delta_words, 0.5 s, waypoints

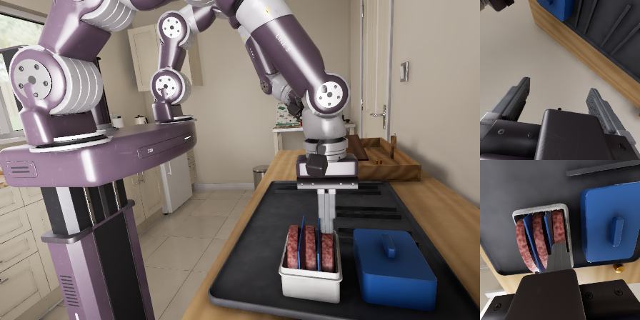R 133 228 421, -1 100 0, 97 1 -25, 0. L 228 69 665, 55 51 -66, 34 59 73, 94. Base. Camera 330, -2 22 97, 100 10 0

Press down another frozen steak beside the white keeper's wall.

R left 4 down 1 near 11 cw 7 L right 0 B500500500
